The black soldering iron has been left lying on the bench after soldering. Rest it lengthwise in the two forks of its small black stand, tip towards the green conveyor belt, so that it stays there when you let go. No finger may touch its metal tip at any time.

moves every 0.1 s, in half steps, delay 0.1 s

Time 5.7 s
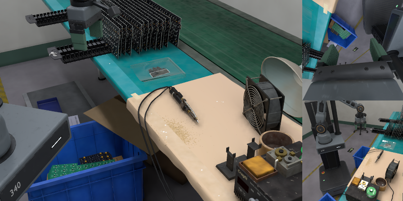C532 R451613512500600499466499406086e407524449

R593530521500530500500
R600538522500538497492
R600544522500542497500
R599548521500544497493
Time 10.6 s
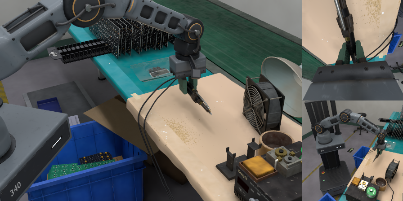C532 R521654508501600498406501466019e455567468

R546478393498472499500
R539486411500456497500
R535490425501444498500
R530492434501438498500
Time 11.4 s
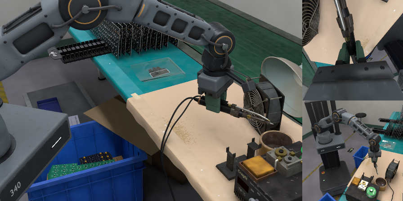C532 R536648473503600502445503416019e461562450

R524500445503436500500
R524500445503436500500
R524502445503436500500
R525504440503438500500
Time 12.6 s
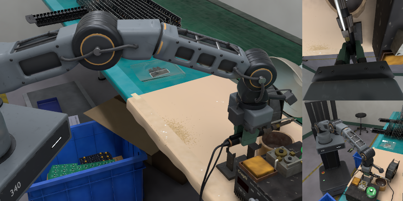C532 R549651443496600507544508410019e470577434

hold
hold
hold
hold
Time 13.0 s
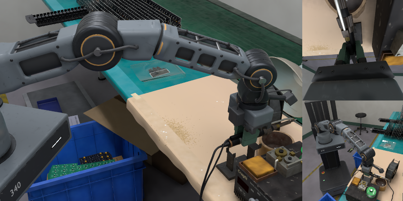C532 R549652443496600507544508410019e470578434

hold
hold
hold
R500498500
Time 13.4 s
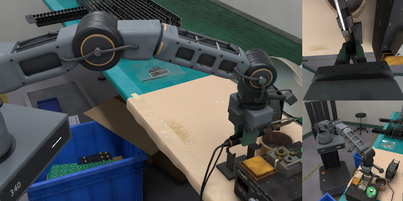C532 R549652443496600507544508410019e470578435

hold
hold
hold
hold
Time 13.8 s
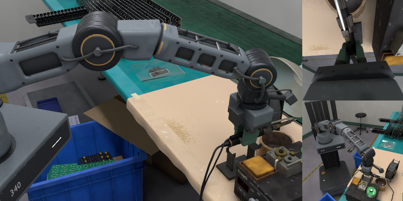C532 R549651444496600507544508410019e470578435

R497506500
R494516501500498500500
R496524502
R499526502
R499524502
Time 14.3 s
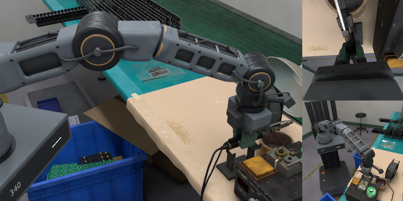C532 R549654444496600507544508411019e470578435

R500518500
R500512500
R500508500
hold
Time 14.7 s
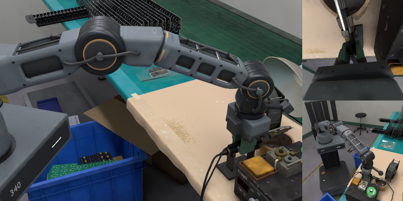C532 R549658444496600507544508411019e470580435

hold
hold
R500502500500500500519
hold
hold
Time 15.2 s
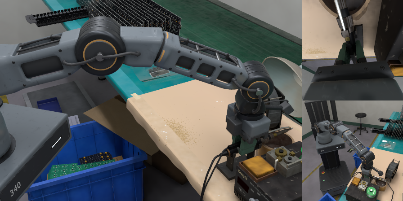C532 R549659444496600506544507411019e470580435

hold
hold
hold
hold
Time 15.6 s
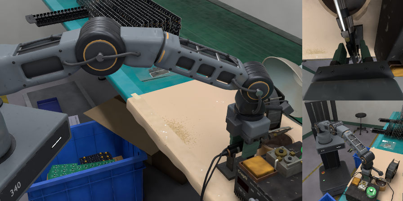C532 R549659444496600506544508411038e470581435

hold
R501494498500500500516
R501486498
R500468497500500500532
R500448497
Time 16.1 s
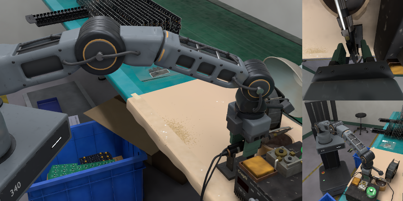C532 R549657444496600507544508411047e470580435

R499428494500500500535
R495422493
R486422491502500501525
R475428493
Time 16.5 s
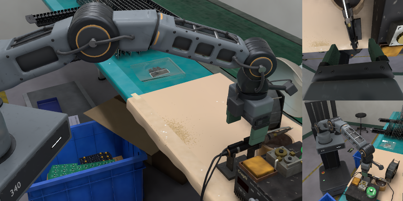C532 R548643443496600507544508411083e468573434

R469442493
R473464496
R483482496
hold
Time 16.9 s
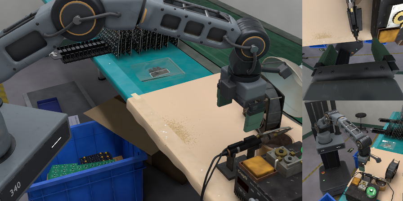C532 R543632441496600507544508411094e463561433

R498498499
R500500500
hold
hold
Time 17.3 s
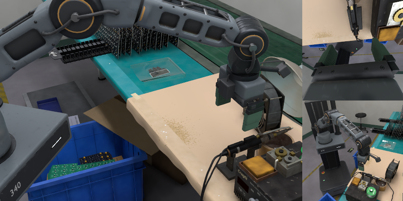C532 R542632441496600507544508411094e462560433

hold
hold
hold
hold
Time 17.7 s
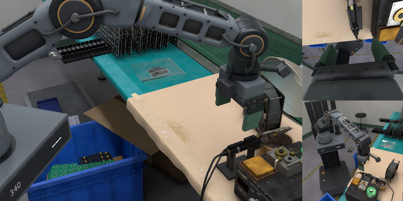C532 R542632441496600507544508411094e462560433

done
